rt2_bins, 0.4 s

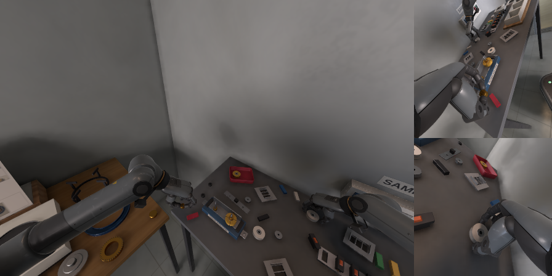R 541 -383 17, 1 -1 -100, 75 66 0, 27, tips 17 16 124, 26 75 125, 6 44 75, -13 41 66. L 419 156 122, 0 -1 -100, -33 95 -1, 4, tips 17 -31 107, 25 -58 109, 6 -45 65, -13 -42 58. Base. Camera 138 16 619, 83 15 -54, 18 -98 0

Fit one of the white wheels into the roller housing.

0 128 128 128 128 128 128 230 129 135 127 127 120 127 128 128 126 128 128 126 128 128 128 128 128 128 255 128 128 128 128 128 128 128 128 128 128 128 128 128 128 128
